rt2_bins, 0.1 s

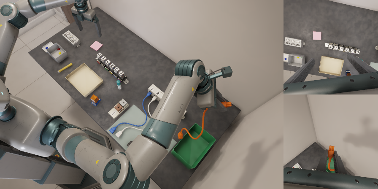R 416 -775 548, 17 -62 -76, -96 -27 0, 21. L 704 54 326, 0 0 -100, 0 -100 0, 128. Base. Camera 49 -611 1202, 39 19 -90, 41 -91 -1

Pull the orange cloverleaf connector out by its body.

0 129 116 129 124 127 120 255 128 128 128 128 128 128 0 128 128 128
